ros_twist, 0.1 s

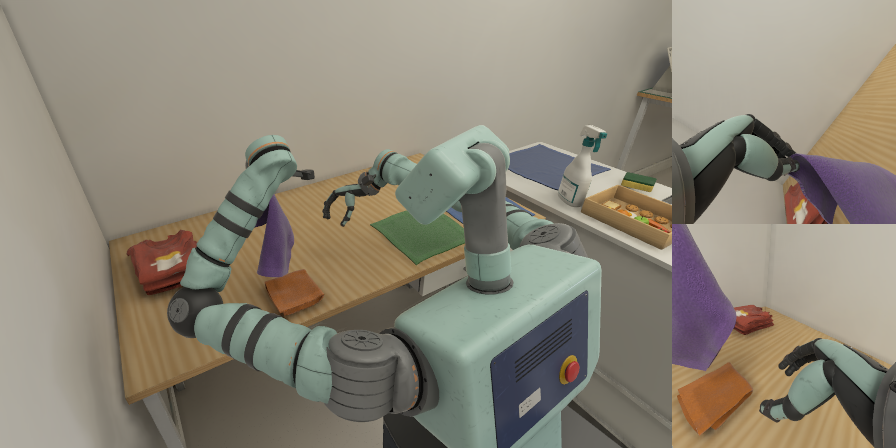R 590 -26 962, -13 55 -82, 97 24 0, 46, tips 13 10 104, 18 68 105, 3 69 105. L 594 164 1126, 43 0 -90, -89 18 -42, 0, tips 13 -31 105, 17 -43 106, 4 -40 106. Base. Camera -162 439 1523, 71 -44 -55, -55 -83 -4

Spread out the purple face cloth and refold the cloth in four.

right_twist: {linear: {x: -0.001, y: -0.003, z: 0.001}, angular: {x: 0.00, y: 0.00, z: 0.00}}
right_gripper: {position: 0.046}
right_thumb: {thumb_x: 0.000, thumb_y: 0.000, thumb_z: 0.000}
right_index: {index_x: 0.000, index_y: 0.000, index_z: 0.000}
right_middle: {middle_x: 0.000, middle_y: 0.000, middle_z: 0.000}
left_twist: {linear: {x: -0.007, y: -0.053, z: 0.001}, angular: {x: 0.00, y: 0.00, z: 0.00}}
left_gripper: {position: 0.000}
left_thumb: {thumb_x: 0.000, thumb_y: 0.000, thumb_z: 0.000}
left_index: {index_x: 0.000, index_y: 0.000, index_z: 0.000}
left_middle: {middle_x: 0.000, middle_y: 0.000, middle_z: 0.000}
cmd_vel: {linear: {x: 0.000, y: 0.000}, angular: {z: 0.00}}
